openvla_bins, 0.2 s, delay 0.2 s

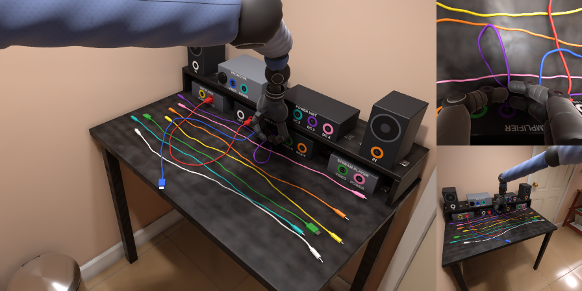R 175 -23 1279, -1 75 67, -68 -49 54, 1, tips 0 -14 159, 15 7 160, -15 11 160. Base. Camera 775, 1 -80 -60

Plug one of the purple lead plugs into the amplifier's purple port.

129 127 128 128 128 128 0 128 128 128 128 128 128 128 128 128 128 128 128
